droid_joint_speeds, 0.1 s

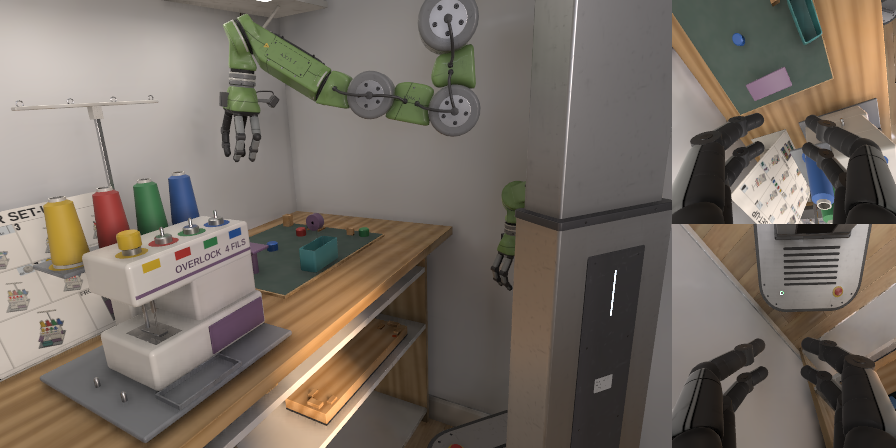R joints -28 -56 61 59 21 -75 -41, 230 -117 687, 0 0 -100, 0 100 0, 40, tips 18 -28 146, 18 28 147, -18 28 147, -18 -28 147. L joints 60 -4 96 32 62 -151 16, 315 606 1127, 7 15 -99, -97 -22 -10, 46, tips 18 31 146, 18 -31 147, -18 -31 146, -18 31 147. Torso joints 776. Base. Camera -742 719 1236, 92 -29 -27, -32 -94 -7

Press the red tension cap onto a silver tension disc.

[0.00, 0.00, 0.00, 0.00, 0.00, 0.00, 0.00, 0.68, 0.000, 0.000, 0.000, 0.000, 0.000, 0.000, 0.000, 0.000, 0.000, 0.000, 0.000, 0.000, -0.35, -0.17, 0.00, 0.06, -0.27, 0.30, 0.76, 0.64, 0.000, 0.000, 0.000, 0.000, 0.000, 0.000, 0.000, 0.000, 0.000, 0.000, 0.000, 0.000, 0.000, 0.000, 0.000, 0.00]
